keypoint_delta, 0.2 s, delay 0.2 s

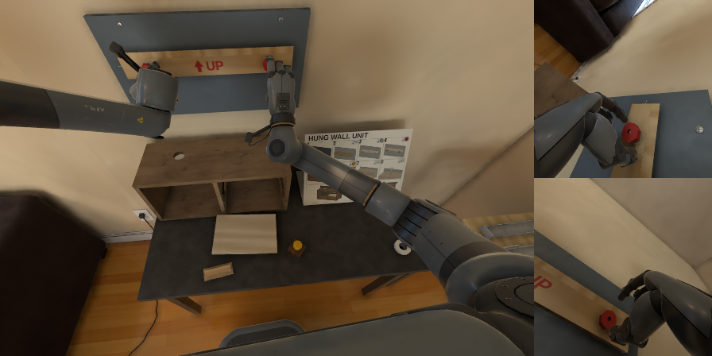R 14 293 599, -10 0 100, 7 -100 1, 29, tips 17 15 123, 26 77 125, 6 44 75, -13 40 66. L -324 301 601, -9 1 100, 72 -69 7, 29, tips 17 -15 124, 26 -77 125, 6 -44 75, -13 -40 67. Base. Head -9 52. Camera 811, 0 79 62, 100 0 0

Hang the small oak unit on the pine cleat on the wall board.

R500500499499503501500494501t499499500i499501500m500500500r500500500 L504500467503496500496503500t500500500i500500500m500500500r500500500
